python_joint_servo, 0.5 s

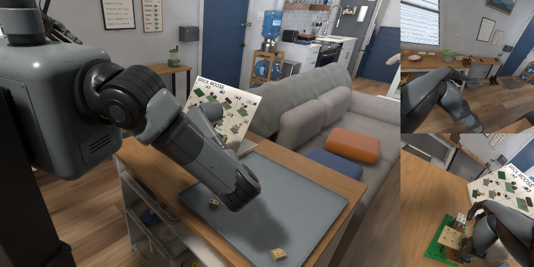R joints 12 46 -32 116 37 -61 12, 530 -168 90, 0 -2 -100, 83 55 -1, 26, tips 17 17 107, 27 76 109, 6 44 75, -13 40 67. L joints -28 78 64 134 -111 84 -73, 436 350 468, 67 -33 -67, -41 -91 5, 96, tips 17 13 122, 29 -106 123, 6 -107 125, -18 -107 121. Torso joints 754. Base. Camera -262 -501 617, 81 34 -48, 41 -91 4
right.servo_j([0.215, 0.806, -0.561, 2.033, 0.652, -1.064, 0.216])
right.gripper.move(0.026)
right.move_thumb(0.017, 0.017, 0.107)
right.move_index(0.027, 0.076, 0.109)
right.move_middle(0.006, 0.044, 0.075)
right.move_ring(-0.013, 0.040, 0.067)
left.servo_j([-0.484, 1.360, 1.120, 2.344, -1.936, 1.466, -1.272])
left.gripper.move(0.096)
left.move_thumb(0.017, 0.013, 0.122)
left.move_index(0.029, -0.106, 0.123)
left.move_middle(0.006, -0.107, 0.125)
left.move_ring(-0.018, -0.107, 0.121)
torso.move(0.754)
base.move(0.000, 0.000, 0.000)

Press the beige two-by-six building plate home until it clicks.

right.servo_j([0.208, 0.817, -0.546, 2.056, 0.667, -1.069, 0.219])
right.gripper.move(0.027)
right.move_thumb(0.019, 0.016, 0.108)
right.move_index(0.026, 0.076, 0.109)
left.servo_j([-0.483, 1.359, 1.123, 2.344, -1.934, 1.469, -1.273])
base.move(0.000, 0.000, 0.001)
